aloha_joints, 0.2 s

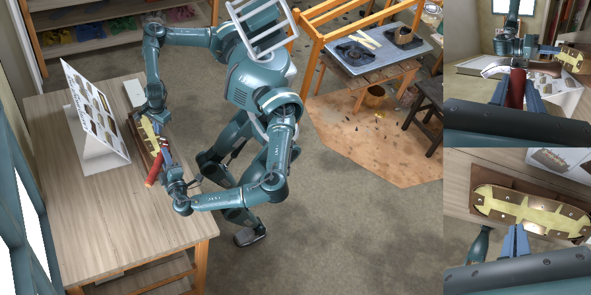R joints 98 17 -97 94 -82 86 46, 438 -18 138, -2 -1 -100, 50 -87 0, 2. L joints 88 61 -107 84 16 72 149, 482 193 251, -1 -99 14, 14 -14 -98, 30. Torso joints 353. Base. Camera 763 1140 1476, -30 -57 -77, -91 40 7
[1.538, 1.072, -1.862, 1.474, 0.280, 1.254, 2.609, 0.27, 1.713, 0.302, -1.688, 1.641, -1.426, 1.497, 0.799, 0.02, 0.353, 0.000, 0.000, 0.000]

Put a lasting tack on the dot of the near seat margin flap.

[1.537, 1.073, -1.861, 1.477, 0.282, 1.253, 2.609, 0.00, 1.704, 0.224, -1.682, 1.578, -1.431, 1.491, 0.815, 0.00, 0.353, 0.000, 0.000, 0.000]
